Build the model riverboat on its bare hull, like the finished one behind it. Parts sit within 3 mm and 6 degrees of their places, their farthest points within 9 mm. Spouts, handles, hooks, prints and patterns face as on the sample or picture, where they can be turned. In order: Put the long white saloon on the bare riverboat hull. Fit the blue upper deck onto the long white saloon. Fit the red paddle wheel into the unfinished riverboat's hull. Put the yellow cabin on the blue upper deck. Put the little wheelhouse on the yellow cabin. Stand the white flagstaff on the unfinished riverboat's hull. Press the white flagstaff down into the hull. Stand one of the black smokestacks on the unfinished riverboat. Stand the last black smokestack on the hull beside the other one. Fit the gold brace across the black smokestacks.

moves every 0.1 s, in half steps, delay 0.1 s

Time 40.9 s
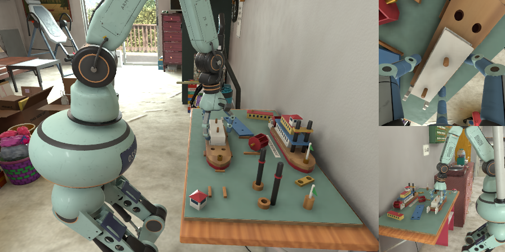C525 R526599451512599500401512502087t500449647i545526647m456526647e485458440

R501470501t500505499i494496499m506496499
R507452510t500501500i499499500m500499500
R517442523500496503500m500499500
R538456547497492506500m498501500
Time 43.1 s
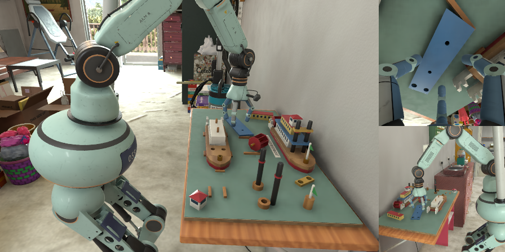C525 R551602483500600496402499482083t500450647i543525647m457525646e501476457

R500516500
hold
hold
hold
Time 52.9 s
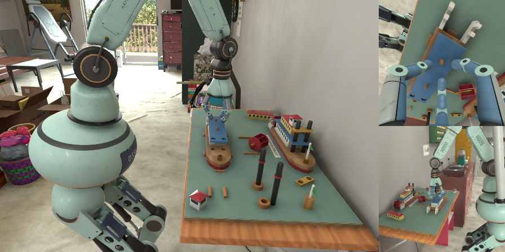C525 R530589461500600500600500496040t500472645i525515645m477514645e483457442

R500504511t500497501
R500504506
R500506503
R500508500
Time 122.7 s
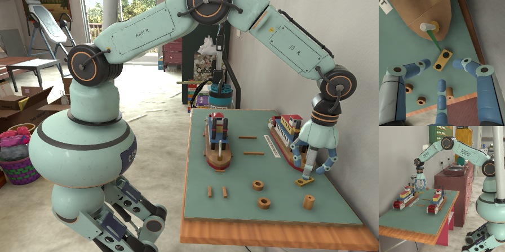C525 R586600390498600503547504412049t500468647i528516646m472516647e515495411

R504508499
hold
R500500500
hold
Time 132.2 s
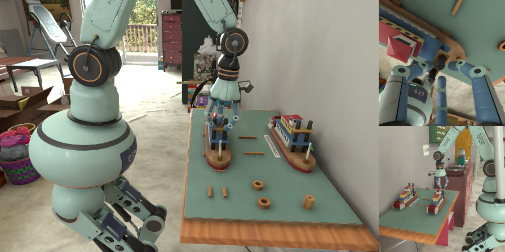C525 R526581424491600501495500400034t500473647i521512647m479512647e476452428

hold
Ri501500500
R500498500t500494500i505503500m495503500
R500488500t500491500i508504500m493505500
R500476500t500493500
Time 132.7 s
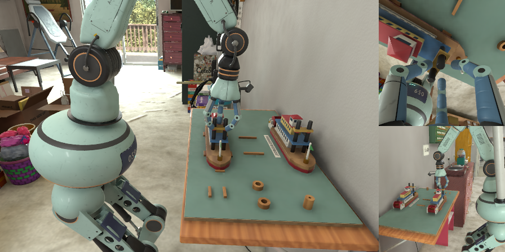C525 R526580424491600501495500400043t500470647i525515646m474515647e476452429

R500458500
R500440500
R499424501
R499418501
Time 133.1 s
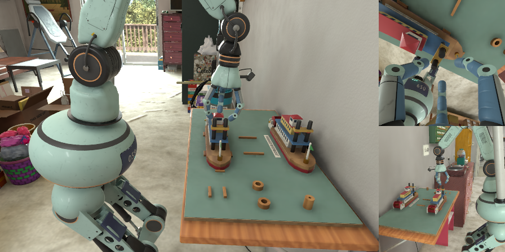C525 R526569424492600501495500400055t500465647i531518646m470518647e469449429

R500426500
R500444500
R501462501
R500478500
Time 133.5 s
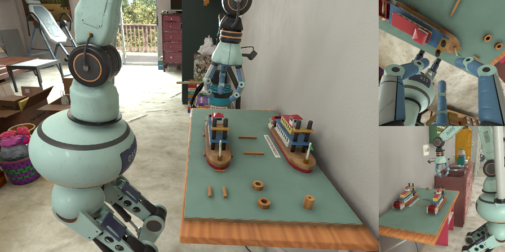C525 R526555425492600501495500400055t500465647i531518646m470518647e459446430

R500490500
hold
hold
hold
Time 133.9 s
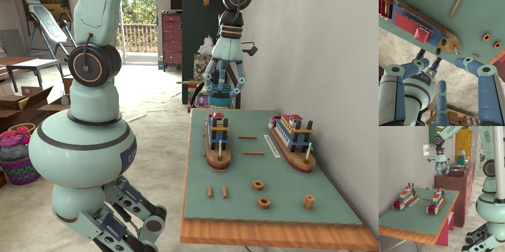C525 R526553425491600501495500400055t500465647i531518646m470518647e458445430

hold
hold
hold
hold
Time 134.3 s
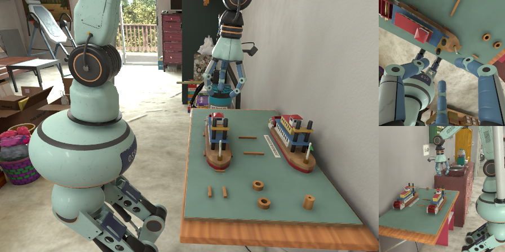C525 R526553425491600501495500400055t500465647i531518646m470518647e458445430

hold
hold
hold
hold
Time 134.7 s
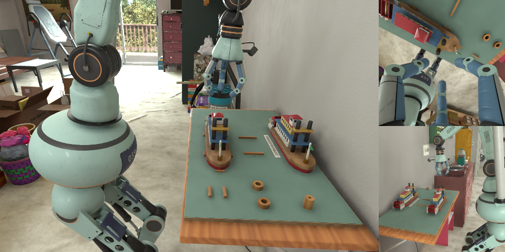C525 R526553425491600501495500400055t500465647i531518646m470518647e458445430

done
